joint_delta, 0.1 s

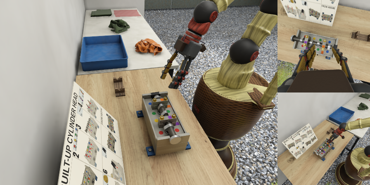R joints -17 -26 33 117 -2 31 2, 465 129 239, 41 11 -91, 27 -96 1, 65. Torso joints 161. Base. Camera 713 703 659, -16 -76 -63, -98 19 1

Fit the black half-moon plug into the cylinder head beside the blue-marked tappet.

R499497496500522504469535
